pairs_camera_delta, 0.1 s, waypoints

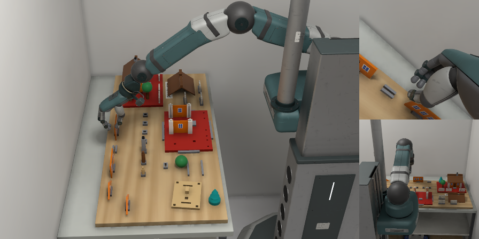R -233 21 1671, 1 80 60, -100 3 -2, 13, tips 16 33 123, 24 61 125, 7 61 125. Base. Camera 1118, -1 -81 -59

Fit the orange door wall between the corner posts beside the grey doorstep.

position x=+0 y=+0 z=-1 rotation rx=+0.5 ry=+0.1 rz=+0.6 grip=-1 thumb thumb_x=+0 thumb_y=+0 thumb_z=+0 index index_x=+0 index_y=+0 index_z=+0 middle middle_x=+0 middle_y=+0 middle_z=+0 | base forward=-74 left=+0 turn_left=-0.4
